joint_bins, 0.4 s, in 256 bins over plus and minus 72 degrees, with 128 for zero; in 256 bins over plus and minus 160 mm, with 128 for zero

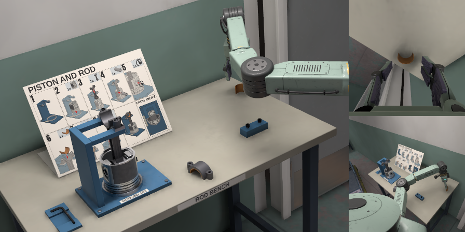R joints -22 87 78 80 92 89 -163, 812 -226 847, 8 -21 -97, 96 27 2, 70. Torso joints 610. Base. Camera -101 1444 1711, 52 -71 -47, -83 -54 -11

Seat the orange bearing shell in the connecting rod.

129 127 128 126 127 127 128 149 128 128 128 128
